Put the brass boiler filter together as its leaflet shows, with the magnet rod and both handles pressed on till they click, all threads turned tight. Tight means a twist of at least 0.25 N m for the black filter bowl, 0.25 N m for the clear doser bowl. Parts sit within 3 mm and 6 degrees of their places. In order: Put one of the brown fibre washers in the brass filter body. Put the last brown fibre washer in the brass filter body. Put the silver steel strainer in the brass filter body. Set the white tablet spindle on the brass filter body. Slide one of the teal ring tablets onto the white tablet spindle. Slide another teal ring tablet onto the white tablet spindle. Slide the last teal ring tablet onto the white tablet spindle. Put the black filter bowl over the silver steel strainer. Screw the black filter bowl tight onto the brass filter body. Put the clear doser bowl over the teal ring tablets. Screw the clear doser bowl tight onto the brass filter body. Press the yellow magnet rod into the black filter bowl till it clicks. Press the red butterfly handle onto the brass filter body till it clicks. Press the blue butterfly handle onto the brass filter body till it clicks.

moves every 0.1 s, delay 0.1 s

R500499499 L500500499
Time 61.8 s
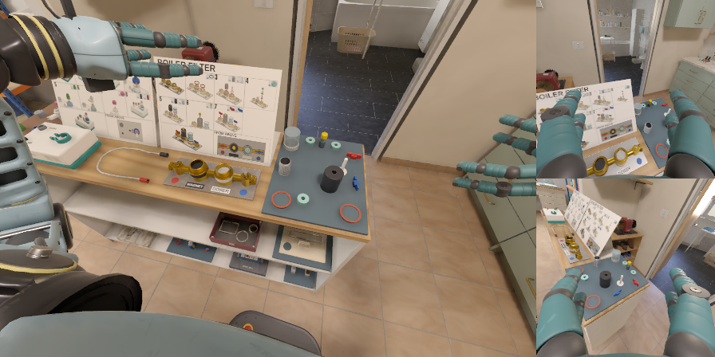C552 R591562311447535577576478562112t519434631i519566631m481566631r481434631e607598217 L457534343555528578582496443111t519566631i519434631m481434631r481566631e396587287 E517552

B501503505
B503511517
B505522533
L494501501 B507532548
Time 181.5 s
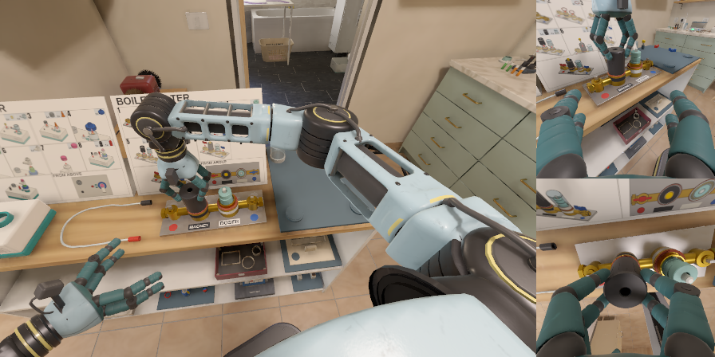C549 R448609332500600500599501489037t519473630i519526630m481527631r481473631e525558324 L429613287550531581585500447111t519566631i519434631m481434631r481566631e435614176 E473549

R500499499500519500500
hold
hold
hold
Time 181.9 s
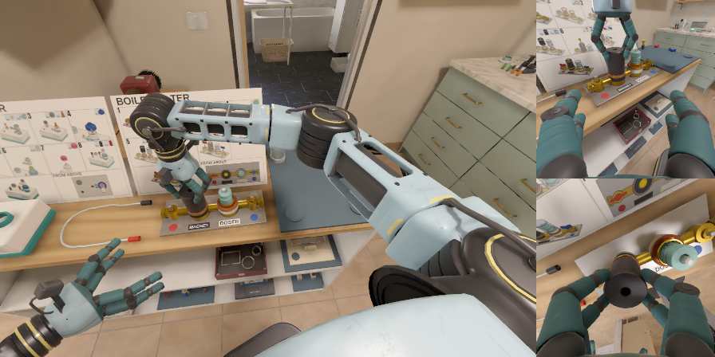C549 R448609332500600500596500470037t519473630i519526630m481527631r481473630e524558324 L429613287550531581585500447111t519566631i519434631m481434631r481566631e435614176 E473549

hold
Rt500507498i500489497m500488497r500511497
R501498499t500499500i500499500m500501500r500501500
Rt500498500i500502500m500502500r500498500
R501495499t500496500i500504500m500504500r500496500
R501486499t500490500i500511500m500510500r500489500
R502473499500503501500t500490501i500512500m500510500r500488500
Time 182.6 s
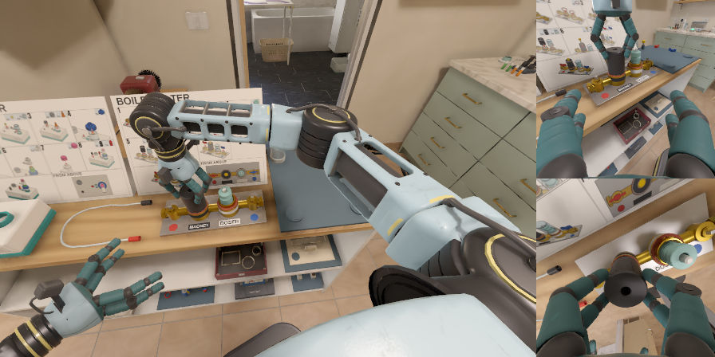C549 R448608332500600500595500469043t519470630i519529631m481530631r481471631e525558324 L429613287550531581585500447111t519566631i519434631m481434631r481566631e436614176 E473549

R507459498501505502500t500494501i500508500m500507500r500492500
R513449496503507503500i500503500r500497500
R524446491505509504500
R534447485507510505500
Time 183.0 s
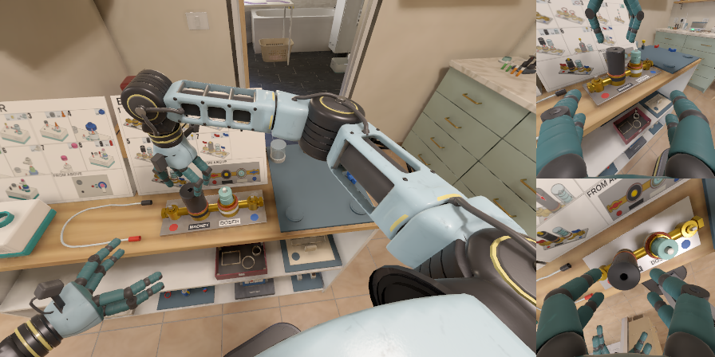C549 R451594331497600503593504463062t519461631i519539631m481539631r481461631e529551326 L429613287550531581585500447111t519566631i519434631m481434631r481566631e436614176 E473549

R544454480508512507500e547477509
R551460478509512508500e552477506
R557467479509513508500
R560472482508513508500
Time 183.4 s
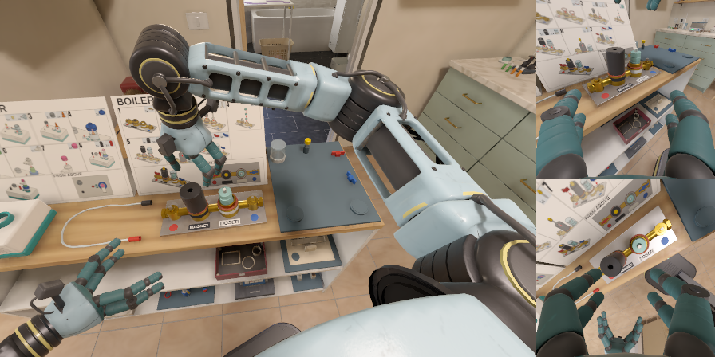C549 R463580326490599513587515453062t519461631i519539631m481539631r481461631e542545328 L429613287550531581585500447111t519566631i519434631m481434631r481566631e435614176 E473549

R562478493507514509500
R561482506506515509500
R556488523503515507500
R549494538500515505500
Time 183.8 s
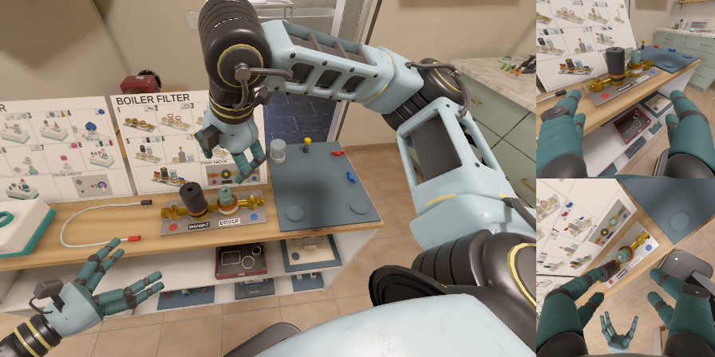C549 R483570324481595525575530442062t519461631i519539631m481539631r481461631e563543327 L429612287550531581585500447111t519566631i519434631m481434631r481566631e435614176 E473549

R540500550498513503500
R532504557496513502500
R526507560495512500500
R522510562494511499500
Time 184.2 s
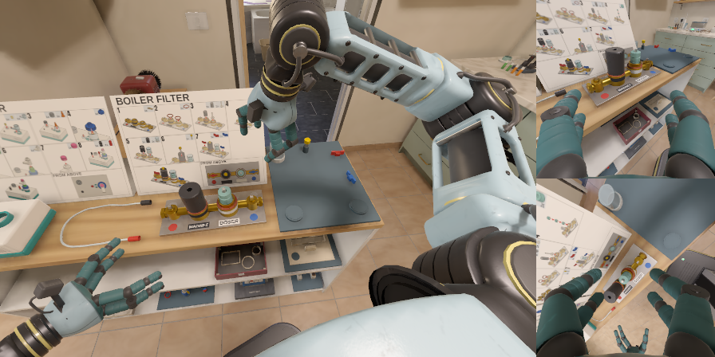C549 R497569339480594527563533430062t519461631i519539631m481539631r481461631e579546322 L429612287550531581585500447111t519566631i519434631m481434631r481566631e435614176 E473549

R519514562493510497500
R518517562492510497500
R517522561492511496500
R516526559492511495500
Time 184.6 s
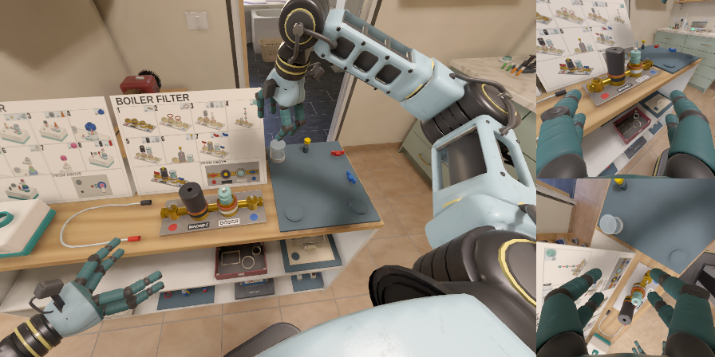C549 R506574363486597518552523418062t519461631i519539631m481539631r481461631e577549323 L429612287550531581585500447111t519566631i519434631m481434631r481566631e435614176 E473549

R515532556491511494500
R513538551491511494500
R507546543492511494500
R501550534493511494500
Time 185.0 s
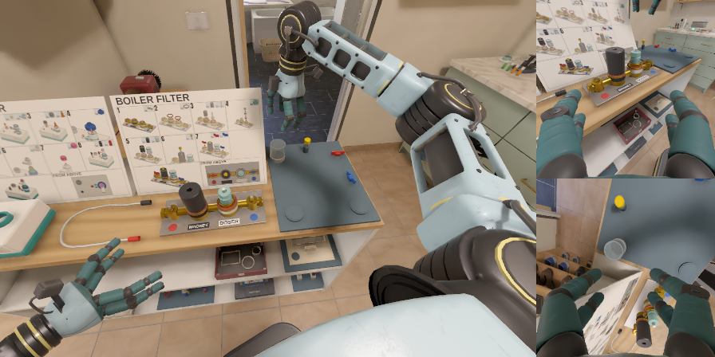C549 R511586382493600507542509410062t519461631i519539631m481539631r481461631e565551327 L429612287550531581585500447111t519566631i519434631m481434631r481566631e435614176 E473549

R496551523495509495500
R493547514497507496500
R494540507499505498500
R496532503501504499500
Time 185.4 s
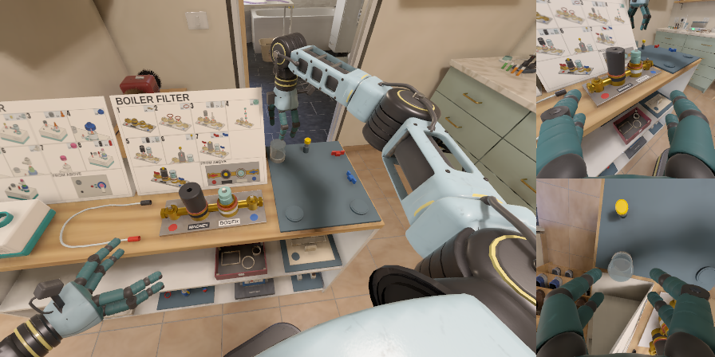C549 R510601390499600500533500406062t519461631i519539631m481539631r481461631e556555328 L429612286550531581585500447111t519566631i519434631m481434631r481566631e435614175 E473549

R498523501
R499515500
hold
R500503499500500500500
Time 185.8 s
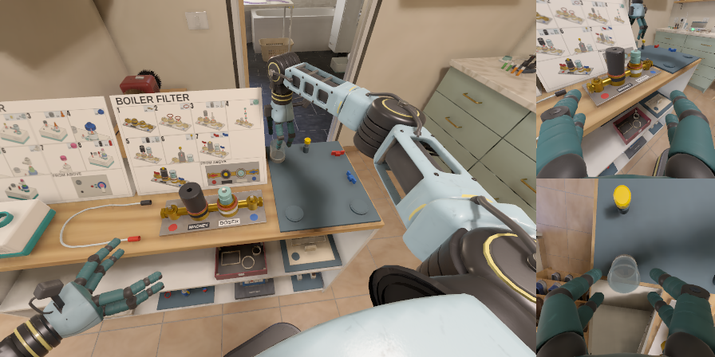C549 R509611391500600500530500405062t519461631i519539631m481539631r481461631e554558328 L429612286550531581585500447111t519566631i519434631m481434631r481566631e435614176 E473549

hold
hold
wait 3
R499499498
hold
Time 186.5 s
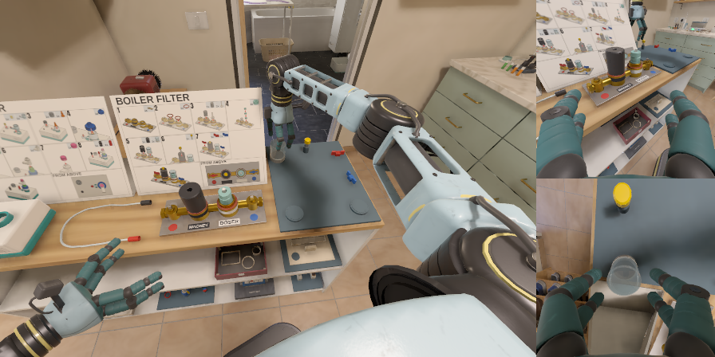C549 R509612391500600500530500405062t519461631i519539631m481539631r481461631e553558328 L429612287550531581585500447111t519566631i519434631m481434631r481566631e435614176 E473549

hold
hold
R499506499t500504500i500495500m500495500r500505500
R499512500500501500500t500505500i500493500m500493500r500507500
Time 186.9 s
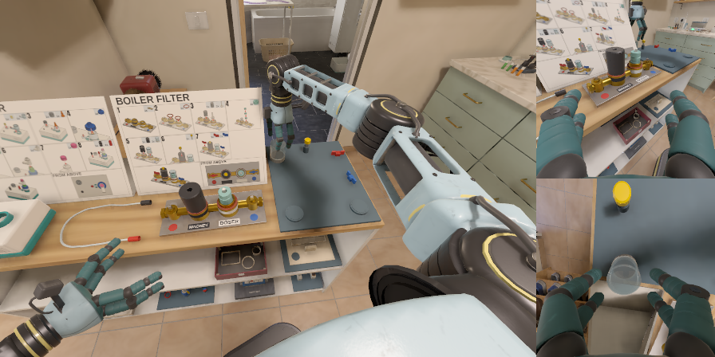C549 R509612391500600500530500405060t519462631i519538631m481538631r481462631e553559328 L429612287550531581585500447111t519566631i519434631m481434631r481566631e435614176 E473549

R499518500i500496500m500496500r500504500
R499519500t500506499i500491499m500491499r500509499
R500515500t499500500i500499500m500499500r500501500
R500510499t500499500i500501500m500501500r500499500
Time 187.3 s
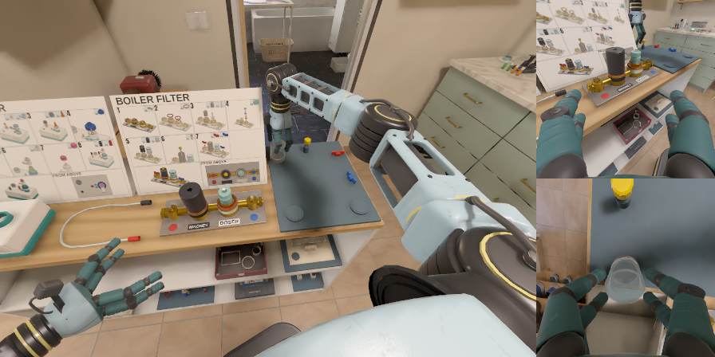C549 R508618391500600500529500404047t519468631i519531631m481531631r481469630e552561328 L429612287550531581585500447111t519566631i519434631m481434631r481566631e435614176 E473549

hold
R500502499
hold
hold
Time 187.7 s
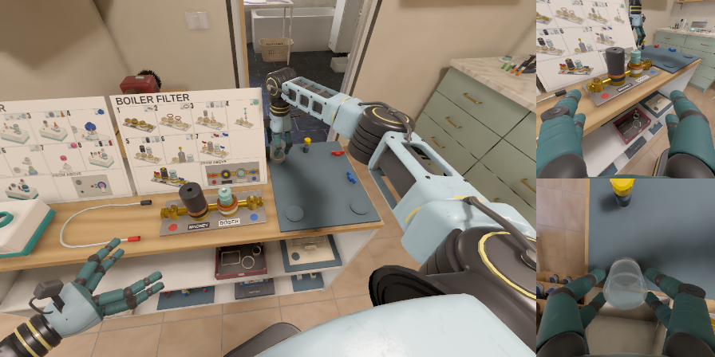C549 R508620391500600500529500404051t519466631i519534631m481533631r481466631e551562328 L429612287550531581585500447111t519566631i519434631m481434631r481566631e435614176 E473549

hold
Rt500505500i500495500m500495500r500505500
hold
Rt500505500
Rt500501500i500499500m500499500r500501500
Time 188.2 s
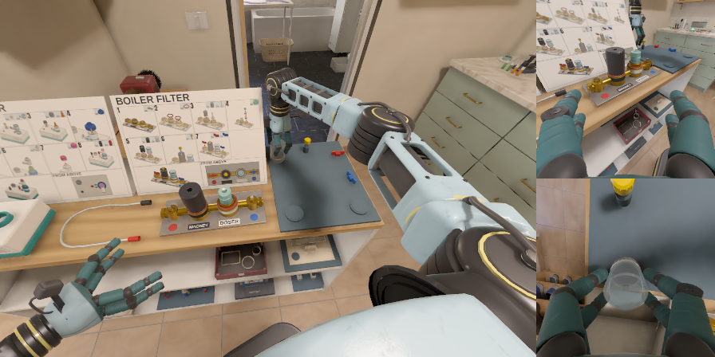C549 R508620391500600500529500404042t519471631i519529631m481530631r481471631e551562328 L429612287550531581585500447111t519566631i519434631m481434631r481566631e435614176 E473549

Rt500505499i500492499m500492499r500508499
Rt500511497i500483496m500482496r500517496
Rt500516495i500475492m500475492r500525492
hold
R501498498500499500500t499513497i500478493m500478493r500522493
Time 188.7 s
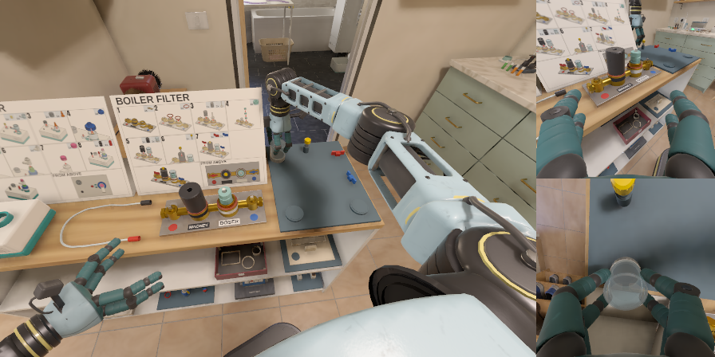C549 R508620391500600500529500404036t519474630i519526630m481527631r481473630e551562328 L429612287550531581585500447111t519566631i519434631m481434631r481566631e435614176 E473549

R501491498500497500500i500479493m500479493
R503484497500493500500t499512497r500521493
R506480495500487500500i500480494m500480494r500521494
R510481492500482500500t500512497r500520494
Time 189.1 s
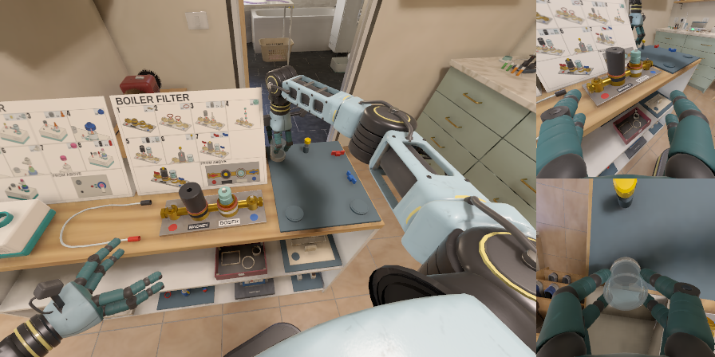C549 R509617391500600500534500406036t519474630i519526630m481527631r481473630e553560328 L429612286550531581585500447111t519566631i519434631m481434631r481566631e435614176 E473549

R512482487500478500500
R513483483500477500500i500481494
R512485481499479500500
R509488481499481500500
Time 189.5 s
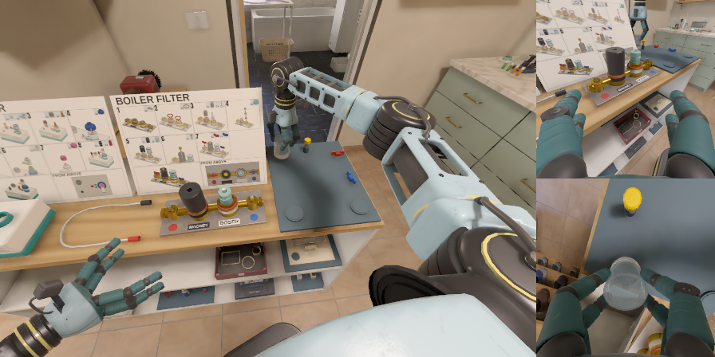C549 R512611387500600501557501418036t519474630i519526630m481527631r481473630e562559327 L429612286550531581585500447111t519566631i519434631m481434631r481566631e435614176 E473549

R506491484499486500500
R503494488500490500500
R502497493
hold
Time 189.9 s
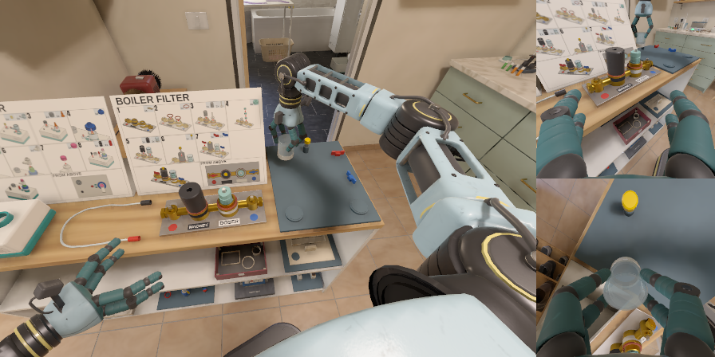C549 R514608383500600500569500428036t519474630i519526630m481527631r481473630e566558326 L429612287550531581585500447111t519566631i519434631m481434631r481566631e435614176 E473549

hold
R500499499499500500500
hold
hold
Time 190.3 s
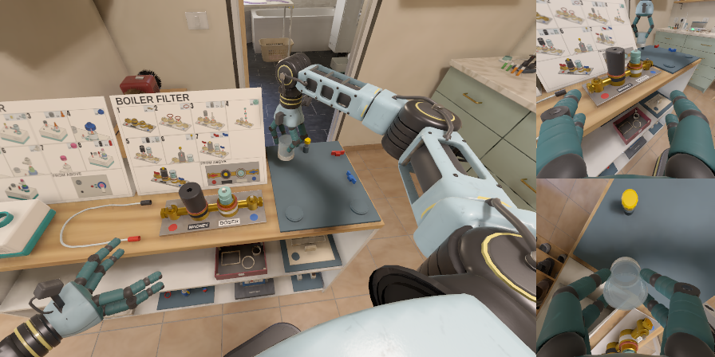C549 R514608382500600500570500429036t519474630i519526630m481527631r481473630e567558326 L429612287550531581585500447111t519566631i519434631m481434631r481566631e435614176 E473549

hold
R501496491500495500500e505497499
R502493483500489500500e512495497
R503490475501483500500
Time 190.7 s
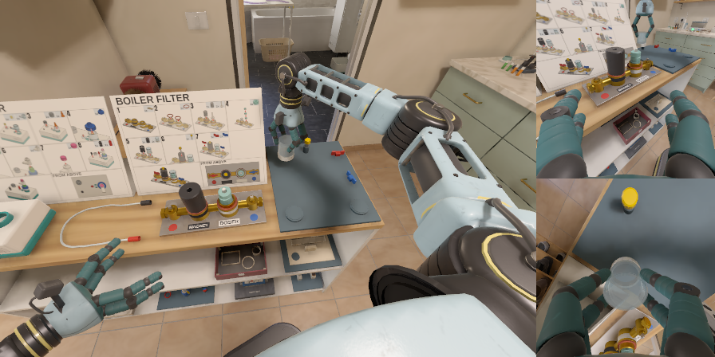C549 R515607380500600500574500433036t519474630i519526630m481527631r481473630e569558325 L429613286550531581585500447111t519566631i519434631m481434631r481566631e435614175 E473549

R502489469500479500500
R502488465500477500500
R501488464499476500500
R500488464499476500500
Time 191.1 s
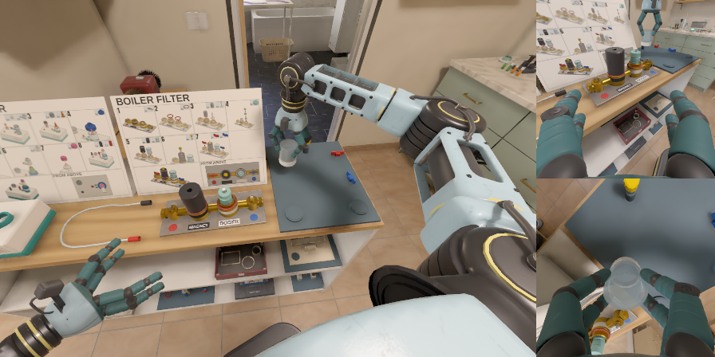C549 R515604369500600501589500454036t519474630i519526630m481527631r481473630e576556323 L429613287550531581585500447111t519566631i519434631m481434631r481566631e435614176 E473549

R499489463499476500500
R499489464499476500500
R498490464499476500500
R497490466499476500500
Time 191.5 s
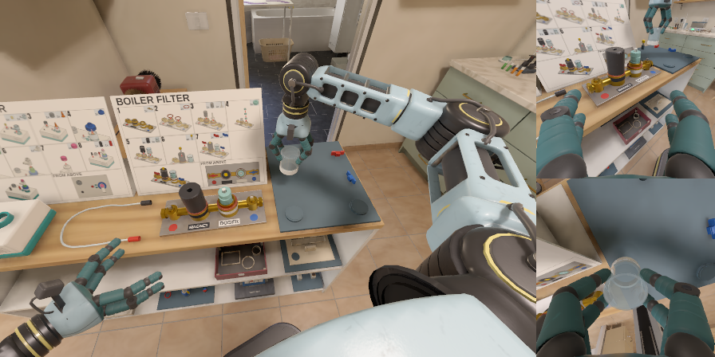C549 R515600357500600500598500481036t519474630i519526630m481527631r481473630e581556320 L429613287550531581585500447111t519566631i519434631m481434631r481566631e435614176 E473549

R496490467499476500500
R495490469500476500500
R493491471500476500500
R492492473499476500500
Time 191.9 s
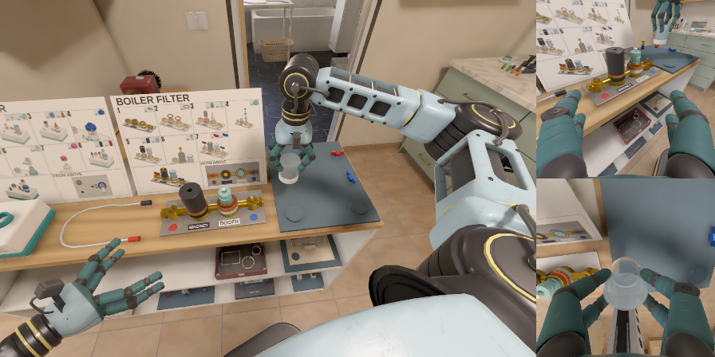C549 R513597346500600501600500510036t519474630i519526630m481527631r481473630e584555319 L429613287550531581585500447111t519566631i519434631m481434631r481566631e435614176 E473549

R491492475499476500500
R490492478499476500500
R489492480500476500500
R488493482500476500500
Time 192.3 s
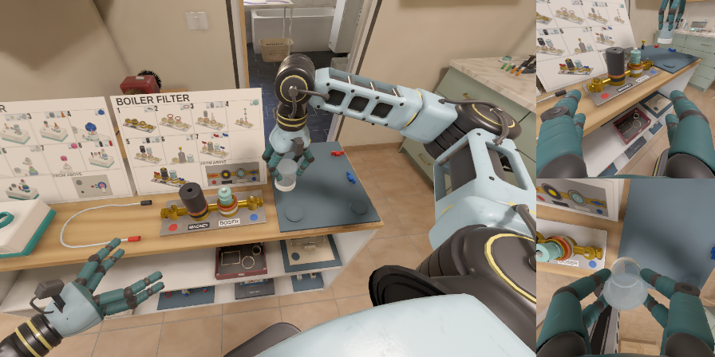C549 R510595338500600500592500538036t519474630i519526630m481527631r481473630e582555320 L429613287550531581585500447111t519566631i519434631m481434631r481566631e435614176 E473549

R487493485500476500500
R485493487499476500500e487496507
R485494489499477500500e486495507
R484494491500477500500
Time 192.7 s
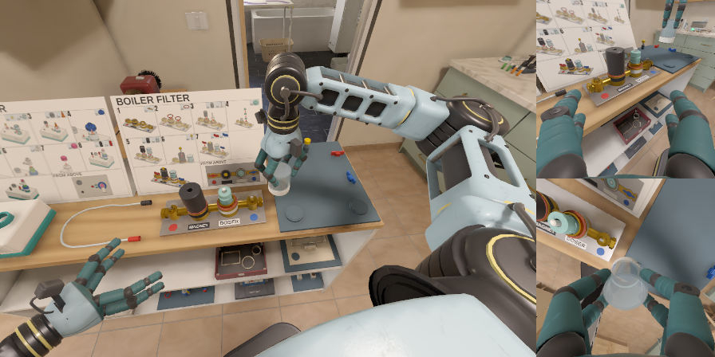C549 R505593334500600500580500560036t519474630i519526630m481527631r481473630e579554322 L429613287550531581585500447111t519566631i519434631m481434631r481566631e435614176 E473549

R483494494500477500500
R483494496500476501500
R482494497500476501500
R482495499500476501500
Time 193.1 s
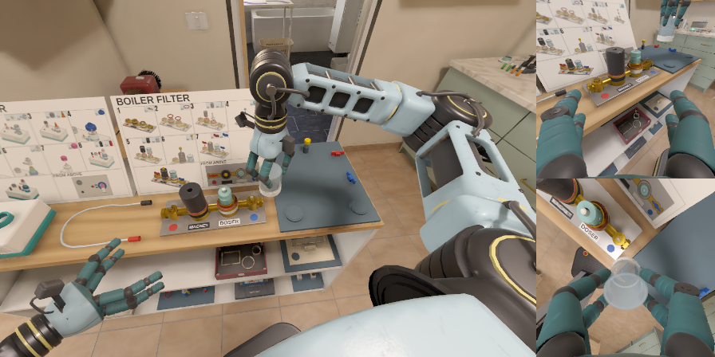C549 R499591332500600500556500583036t519474630i519526630m481527631r481473630e573553325 L429613287550531581585500447111t519566631i519434631m481434631r481566631e435614176 E473549

R482495500500476500500
R482496501500477500500
R482496502500477500500t499511498
R482496503500477501500
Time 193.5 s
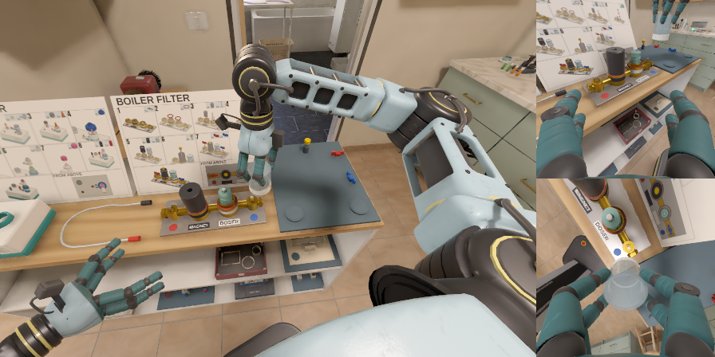C549 R492589333500600499531500595036t519474630i519526630m481527631r481473630e566553327 L429613287550531581585500447111t519566631i519434631m481434631r481566631e435614176 E473549

R481496504500476501500
R481497504501476501500
R482497504501476500500t500510498i501483495m501482495r501518495
R482498503501476500500t500509498i500484495m500483495r500517495
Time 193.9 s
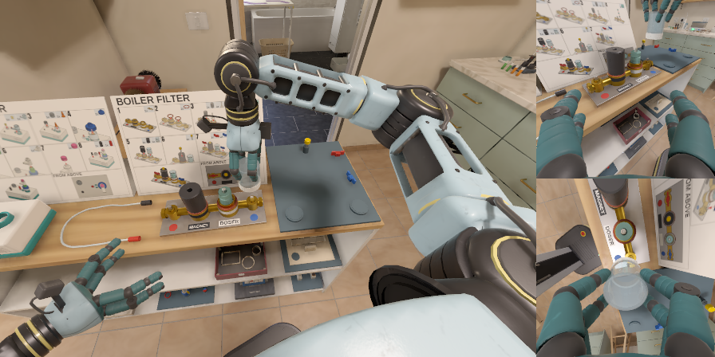C549 R486589335500600499506501600036t519474631i519526630m481527631r481473630e561552328 L429613287550531581585500447111t519566631i519434631m481434631r481566631e435614176 E473549

R483497503500476500500i500485496m500484496r500516496e482492502
R483498503500477501500t499508498e485487501 Le499501501
R484498503500477501500m501485496r501515496e487487500
R484500502501477501500i501486496e486493500
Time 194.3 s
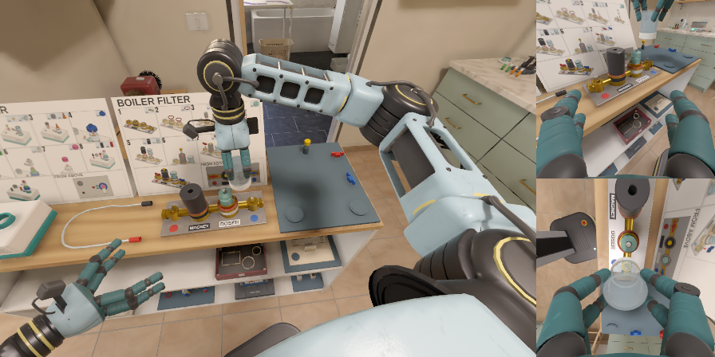C549 R479588336500600499474501596036t519474631i519526630m481527631r481473631e554549328 L429613287550531581585500447111t519566631i519434631m481434631r481566631e435614176 E473549

R485498501501476501500r500516496e486497500
R486499500501476500500t500509498i500485496m500484495r500517495e486499500
R487501499500476500500
R488501499500477500500
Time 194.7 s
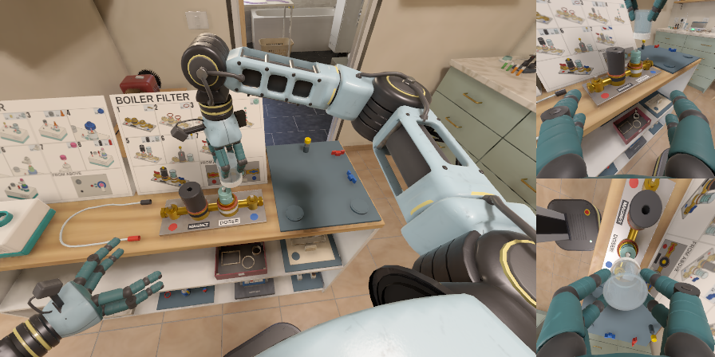C549 R474587337500600500447500585036t519474631i519526630m481527631r481473631e549547328 L429612287550531581585500447111t519566631i519434631m481434631r481566631e435614176 E473549

R489502498500476501500
R491503497500476501500
R492504496500476501500
R494505496501477500500
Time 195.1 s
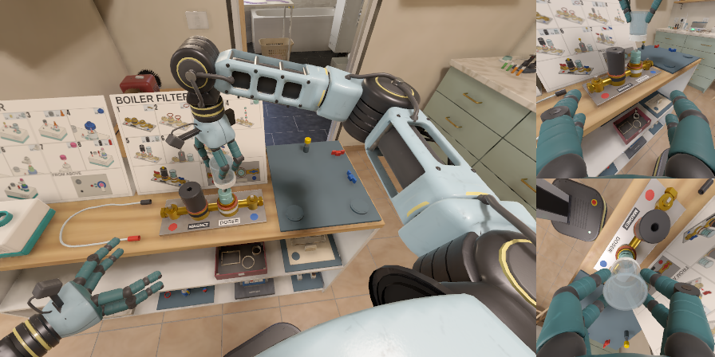C549 R471588336500600499427500569036t519474631i519526630m481527630r481473631e546548328 L429612287550531581585500447111t519566631i519434631m481434631r481566631e435614176 E473549

R495507496501477500500
R497513496501480500500
R499519497500483500500
R500528498500489500500
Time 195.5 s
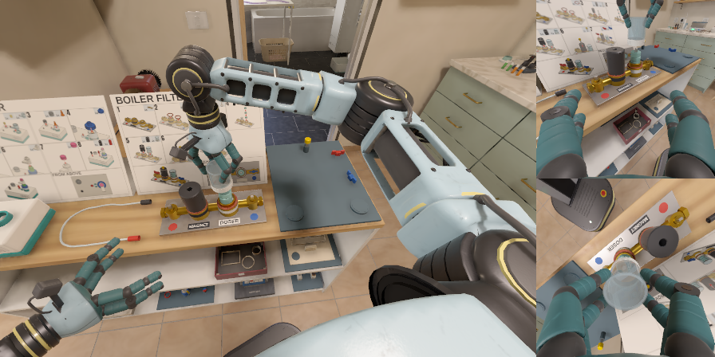C549 R469593335500600500411500545036t519474631i519526630m481527630r481473631e544550329 L429612287550531581585500447111t519566631i519434631m481434631r481566631e435614176 E473549

R501533499
R501529500
R501520499
R501511499
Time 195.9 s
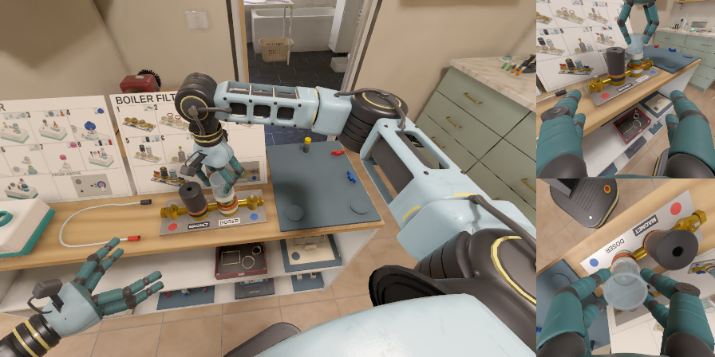C549 R469602335500600500409500541036t519474631i519526630m481527630r481473631e544554328 L429612287550531581585500447111t519566631i519434631m481434631r481566631e435614176 E473549

hold
hold
hold
R502504499
R503508499
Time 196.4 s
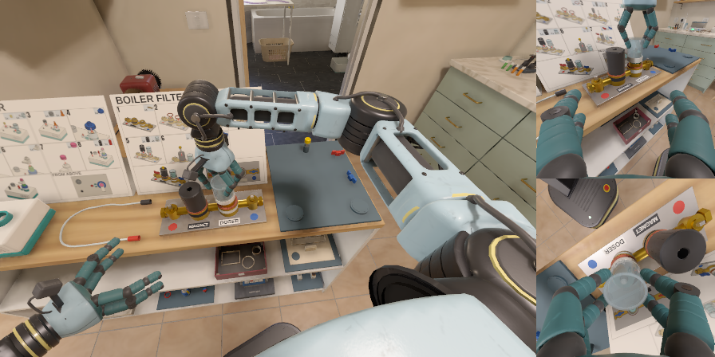C549 R469604335500600500409500541036t519474631i519526630m481527630r481473631e545555329 L429612287550531581585500447111t519566631i519434631m481434631r481566631e435614176 E473549

R503511499
R502510499
R502507499
R501504499
